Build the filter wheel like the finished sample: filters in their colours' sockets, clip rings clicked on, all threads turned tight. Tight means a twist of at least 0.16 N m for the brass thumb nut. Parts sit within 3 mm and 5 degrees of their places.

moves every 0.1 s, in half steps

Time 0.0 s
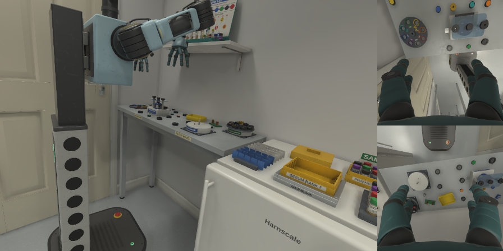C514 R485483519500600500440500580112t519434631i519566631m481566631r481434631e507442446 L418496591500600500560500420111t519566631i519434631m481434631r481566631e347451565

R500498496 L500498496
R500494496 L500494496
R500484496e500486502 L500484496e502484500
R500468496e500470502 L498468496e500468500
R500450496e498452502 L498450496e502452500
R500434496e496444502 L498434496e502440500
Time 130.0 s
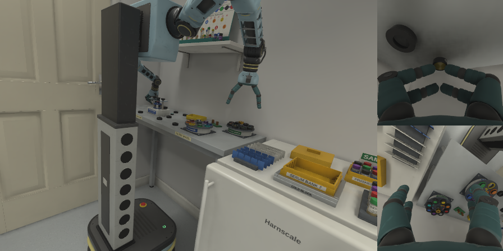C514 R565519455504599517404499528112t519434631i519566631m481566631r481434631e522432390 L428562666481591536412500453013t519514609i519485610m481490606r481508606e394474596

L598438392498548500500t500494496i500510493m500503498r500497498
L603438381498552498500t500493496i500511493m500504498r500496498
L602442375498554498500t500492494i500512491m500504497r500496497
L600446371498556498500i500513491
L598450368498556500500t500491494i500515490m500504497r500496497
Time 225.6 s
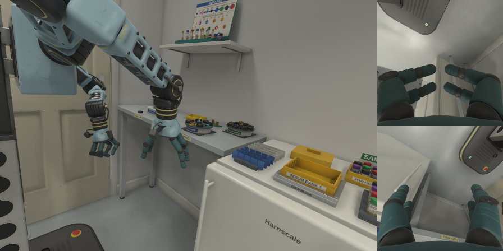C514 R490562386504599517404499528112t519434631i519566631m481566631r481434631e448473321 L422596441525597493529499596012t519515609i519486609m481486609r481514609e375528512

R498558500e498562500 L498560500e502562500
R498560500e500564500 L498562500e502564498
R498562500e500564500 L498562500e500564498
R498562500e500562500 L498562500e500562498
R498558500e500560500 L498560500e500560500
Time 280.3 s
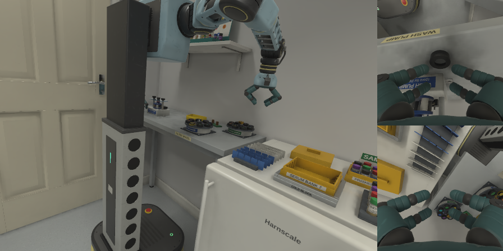C514 R577520440505599517404500528030t518477609i519523609m481522609r481477609e527450372 L428565580534591522445500583033t519525610i519475609m481476609r481524609e381444575

L477482484486500523500
L468488479479500534500
L466504475473500540500
L470518472471502540500
L478528476476502530500
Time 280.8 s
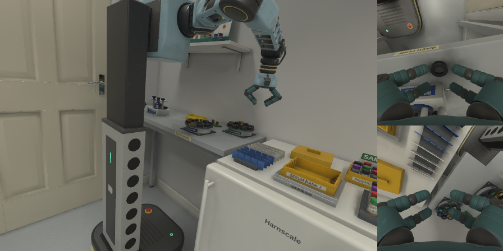C514 R577520440505599517404500528030t518477609i519523609m481522609r481477609e527450372 L422564576512599510445499584033t519525610i519475609m481476609r481524609e383441576

L484528481484500519500
L491520489
hold
L498504498498500502500
hold
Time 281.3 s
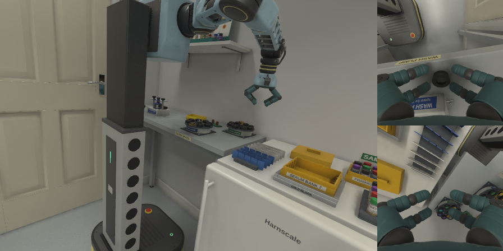C514 R577520440505599517404500528030t518477609i519523609m481522609r481477609e527450372 L421568574506600504445500584033t519525610i519475609m481476609r481524609e383445577

hold
hold
hold
L498506500
L498512500
hold
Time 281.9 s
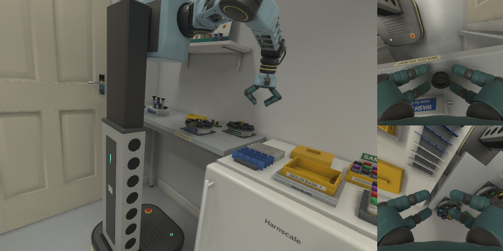C514 R577520440505599517404500528030t518477609i519523609m481522609r481477609e527450372 L421569574506600504445500584033t519525610i519475609m481476609r481524609e383445577

L498506500
L498502500
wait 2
Lt500489500i500510500m500505500r500495500
hold
Lt500494499i500505500m500505500r500495500
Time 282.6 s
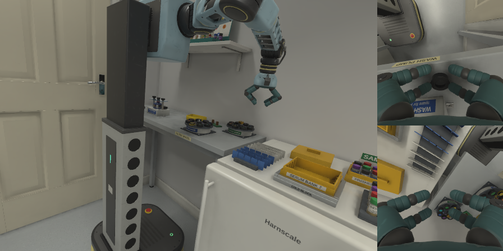C514 R577520440505599517404500528030t518477609i519523609m481522609r481477609e527450372 L420569575506600504445500584020t519517610i519481609m481479609r481522609e383446577

Lt500497499i500504500m500505500r500495500
Lm500501500r500495500
Lt500499500i500501500r500499500
Lt500497498i500504497m500506497r500495497
Lt500494496i500510493m500512493r500489493
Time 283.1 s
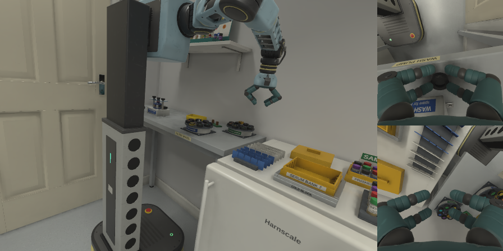C514 R577520440505599517404500528030t518477609i519523609m481522609r481477609e527450372 L420569575506600504445500584011t519514608i519486608m481480609r481519609e383446577

L500500500t500491493i500514489m500517488r500484488
L500496500t500494495i500510492m500516489r500485489
L500490500t500505504i500493506m500506500r500495500
L500482500i500490508r500494500
L500480500i500491507m500507499r500493499
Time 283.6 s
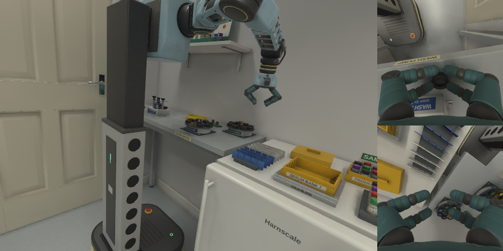C514 R577520440505599516404500528030t518477609i519523609m481522609r481477609e527450372 L420568575506600504445500584008t519513608i519488607m481481611r481519611e383445577

Lm500508498r500492498
Lm500509496r500492496
Lm500510495r500491495
Lm500511494r500490495
L498500498m500511493r500489494
Lm500512492r500489493
Lm500513492r500488493
Lm500514491r500487492
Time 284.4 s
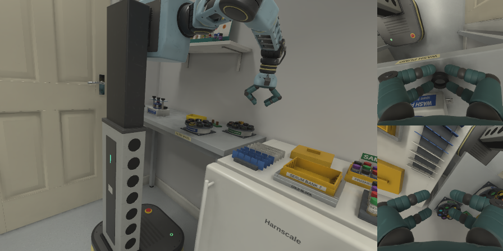C514 R577520440505599517404500528030t518477609i519523609m481522609r481477609e527450372 L420566575506600504445500584012t519514609i519486609m481481612r481519612e384443577

L502494498m500514490r500487491
L505482494m500515489r500486490
L518476476500502500500r500485489
L534476455500506502500m500516488
L554484429498510502500m500517487r500484488
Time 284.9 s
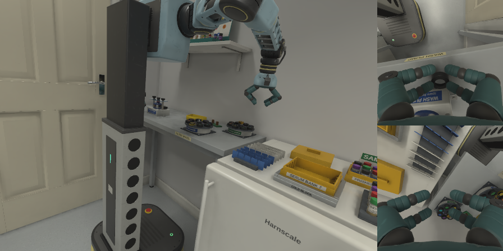C514 R577520440505599516404500528030t518477609i519523609m481522609r481477609e527450372 L423563571505600504447500584012t519514609i519486609m481481612r481519612e384441577

L575494408498512502500r500483487
L590500392498514502500m500518486r500483486
L599504388498516502500m500518485r500482485
L603502387498518502500m500519484e501644466
L605500389498518502500r500481484
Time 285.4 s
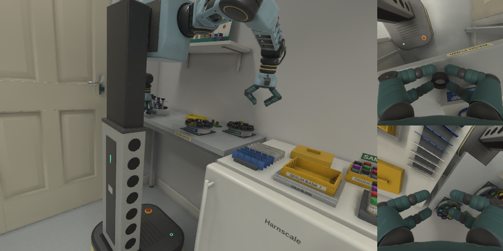C514 R577520440505599516404500528030t518477609i519523609m481522609r481477609e527450372 L440563550503600502455500589012t519514609i519486609m481482612r481519612e382460574

L609494391498520502500m500519483r500480483
L612490393498520502500m500520482
L612484395500520500500r500479482
L612480397500520500500m500521481r500479481
L612474397500522500500r500478481
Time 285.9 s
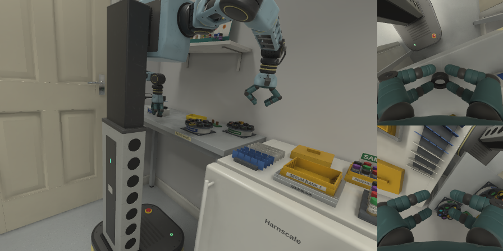C514 R577520440505599516404500528030t518477609i519523609m481522609r481477609e527450373 L462561530503600501467500594012t519514609i519486609m481481611r481519611e391489563

L614470398500522500500m500522480r500478480
L614466400500522498500m500522479r500477479
L614464402500520496500m500523478r500477478
L612462403500520496500r500476478
L613460405500520496500m500524477r500476477
